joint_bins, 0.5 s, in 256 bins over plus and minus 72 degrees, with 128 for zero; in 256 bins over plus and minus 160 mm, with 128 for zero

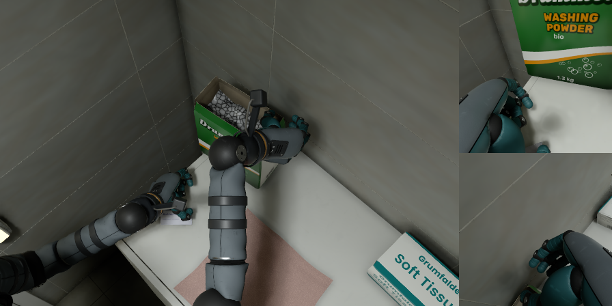R joints 82 -7 -53 47 19 -74 126, 693 48 298, 59 56 -58, 52 -82 -26, 34, tips 15 23 124, 21 72 126, 4 71 126, -12 72 122, -28 74 109. L joints 11 14 -21 110 -10 -77 79, 499 146 41, 34 -32 -88, -70 -72 -1, 36, tips 15 -11 112, 16 -82 113, 6 -43 74, -10 -40 66, -22 -39 59. Torso joints 736. Camera 270 -255 1166, 30 33 -89, 71 -71 -3

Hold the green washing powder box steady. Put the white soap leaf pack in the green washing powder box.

128 128 128 128 128 128 128 89 128 128 128 128 128 128 128 128 128 128 128 128 128 128 128 120 131 130 138 130 126 127 97 128 128 128 128 128 128 128 128 128 128 128 128 128 128 128 128
